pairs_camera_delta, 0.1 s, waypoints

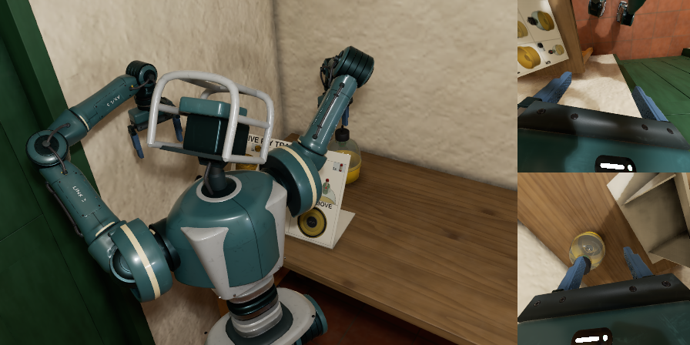R 258 -155 1598, 12 82 56, -82 40 -41, 70. L -272 -76 1319, 11 82 56, -80 40 -44, 110. Base. Camera 1071, -11 -82 -56

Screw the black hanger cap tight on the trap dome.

done
